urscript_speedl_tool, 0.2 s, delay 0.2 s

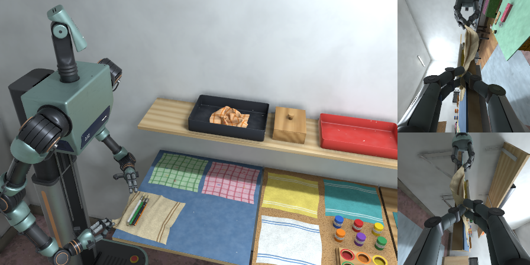R -355 1193 1029, 69 2 72, 3 -100 -1, 0, tips 0 -5 146, 12 7 147, -12 8 147. L -285 1190 1230, 28 2 -96, -4 100 1, 0, tips 0 7 146, 12 -6 147, -12 -7 147. Base. Camera 1975, 1 56 83, 100 -2 0

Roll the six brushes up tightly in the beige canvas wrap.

speedl(in_tool([-0.004, 0.040, -0.001, 0.22, -0.04, 0.37]), a=5) # right
rq_move(255) # right
set_thumb([0.000, 0.010, -0.003]) # right
set_index([0.000, 0.000, 0.000]) # right
set_middle([0.000, -0.006, -0.001]) # right
speedl(in_tool([-0.007, -0.031, 0.001, -0.23, -0.07, -0.37]), a=5) # left
rq_move(255) # left
set_thumb([0.000, -0.039, -0.024]) # left
set_index([0.000, 0.033, -0.018]) # left
set_middle([0.000, 0.032, -0.018]) # left
set_base([0.000, 0.000, 0.00])
